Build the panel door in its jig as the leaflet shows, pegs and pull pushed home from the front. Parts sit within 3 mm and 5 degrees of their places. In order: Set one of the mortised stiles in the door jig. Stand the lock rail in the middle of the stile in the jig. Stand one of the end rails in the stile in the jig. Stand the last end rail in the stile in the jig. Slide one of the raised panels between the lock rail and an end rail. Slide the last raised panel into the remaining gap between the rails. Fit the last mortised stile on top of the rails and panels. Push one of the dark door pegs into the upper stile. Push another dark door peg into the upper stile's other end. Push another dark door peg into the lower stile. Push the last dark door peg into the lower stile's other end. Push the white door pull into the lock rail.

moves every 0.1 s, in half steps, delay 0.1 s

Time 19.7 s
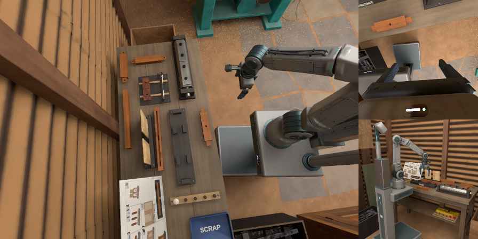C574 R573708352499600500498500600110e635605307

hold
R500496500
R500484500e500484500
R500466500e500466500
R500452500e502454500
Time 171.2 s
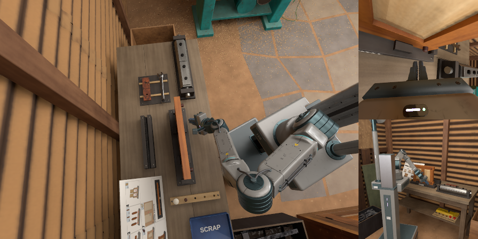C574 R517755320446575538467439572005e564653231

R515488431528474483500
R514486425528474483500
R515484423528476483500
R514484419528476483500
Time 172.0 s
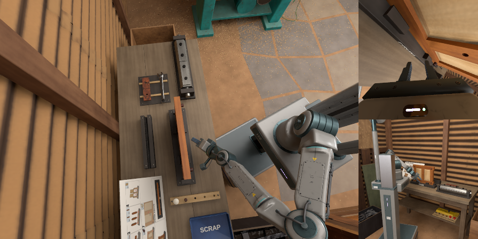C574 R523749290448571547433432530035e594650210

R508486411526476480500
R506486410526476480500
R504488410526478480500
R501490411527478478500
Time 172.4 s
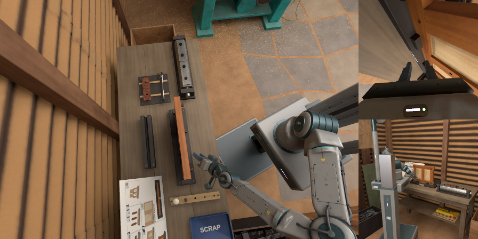C574 R525746269449569552420440502035e608641208

R497492412527478478500e493464517
R492496415525478478500
R490500416525478478500
R485504417525478478500
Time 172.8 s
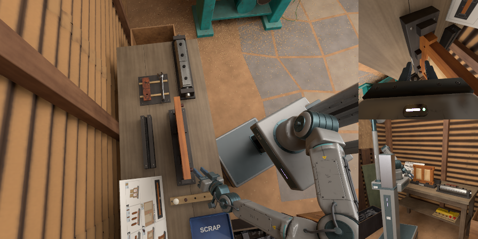C574 R525745251451566557413455479035e605636211

R481506418526478480500
R477510419526478480500
R472516420527478478500
R467520423527478478500
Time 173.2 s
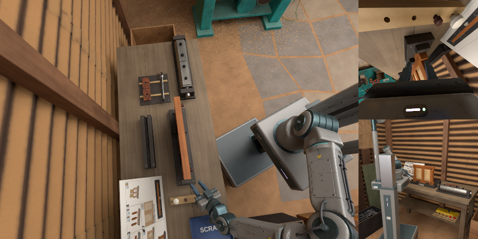C574 R521746236451562561413471460035e601639211

R464520426526478480500
R468520435523480484500
R471518446520482489500
R479512463514488494500
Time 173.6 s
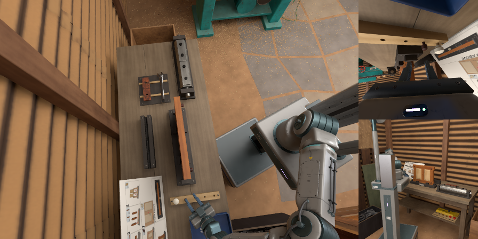C574 R515750220451557565417493444035e593649210

R487506480507492496500
R494502492
hold
R500502500500500500500
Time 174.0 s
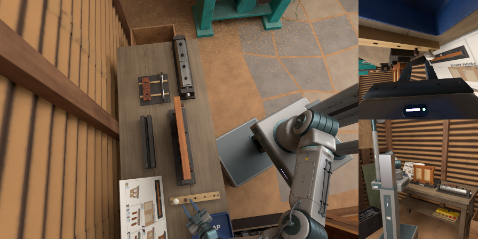C574 R512752215449555566421500439035e591655210

hold
hold
hold
hold
R495512511
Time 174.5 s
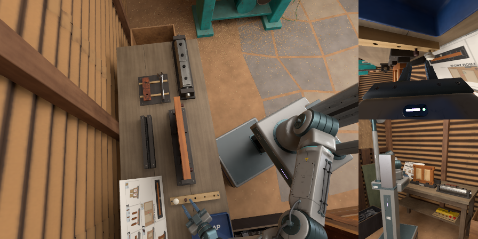C574 R512752215449555566421500439035e591655210

R490524520
R490530520502500501500
R494526513
R498522506
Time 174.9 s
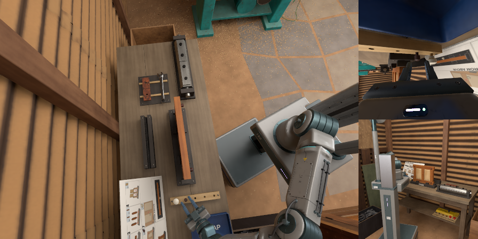C574 R510757218448554566421500438035e590659210

R499516502
R500510500
hold
hold
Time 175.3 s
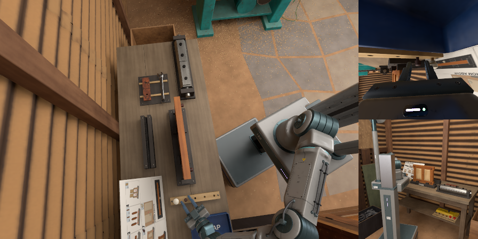C574 R510759219448554566421500438035e589661210

R500500500500500500466
hold
hold
hold
hold
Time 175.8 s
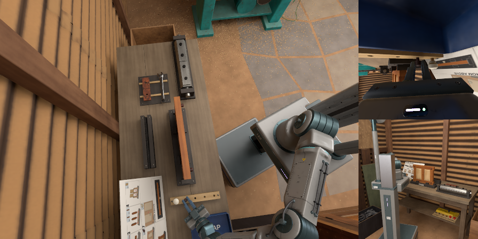C574 R510759219448554566421500438015e589661209

hold
R500468500
R499438502498502501500
R503432503491506510500
R508448510486512521500
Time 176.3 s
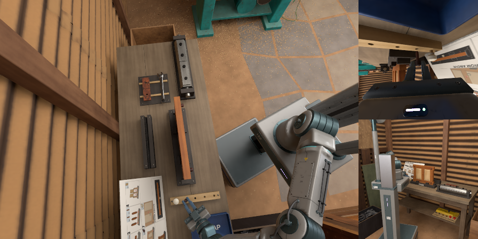C574 R510751219448555566421498439015e590656210

R513466514484516529500
R518474519481518530500
R522484525482520528500
R526488528480520528500e543490487
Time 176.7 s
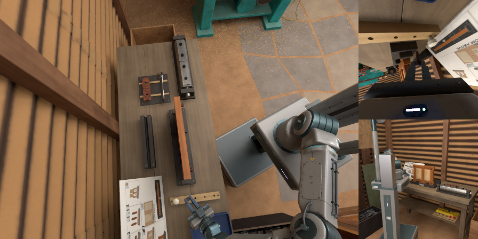C574 R513745222445553565417475450015e597649209

R525492530480518528500
R527494530479518530500
R526496532481518530500
R526498532480518528500
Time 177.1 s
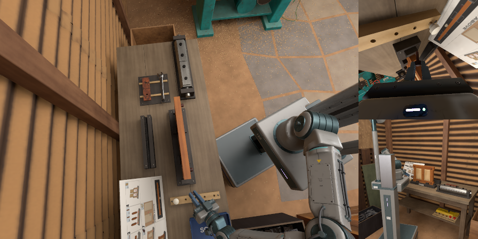C574 R518743228444551565419452467015e605647206

R526500532480518528500
R525502532480518528500
R524504534480518528500
R522504533480516528500
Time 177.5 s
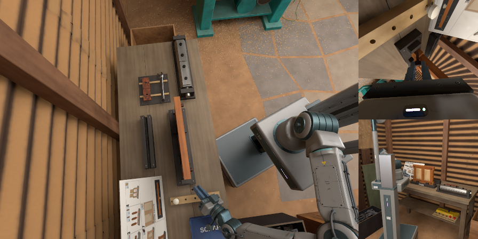C574 R523743235442549565427433485015e614648204

R520508532479516530500
R516508531478516529500
R514510533478516527500
R512512532478516527500
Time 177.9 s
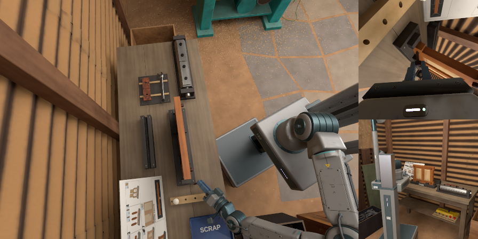C574 R528745242440547565444418507015e624654201

R508514531478516527500
R505516528478516529500
R502518532478516529500
R498520531478516527500
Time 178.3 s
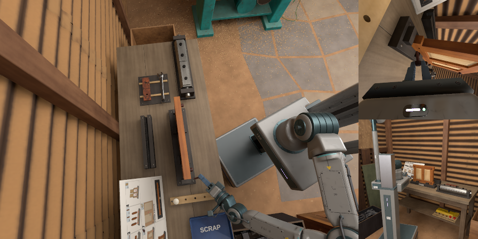C574 R529748248438545564461411525015e628661199

R494522529478516527500
R492524529478516527500
R491522526481514526500
R490520522484510521500
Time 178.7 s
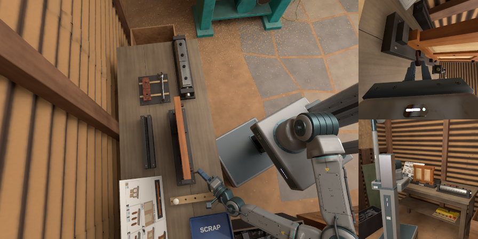C574 R527752254437543565483411542015e630671198

R493516517488508513500
R497508510492504508500
R499502504
R499500502499500502500
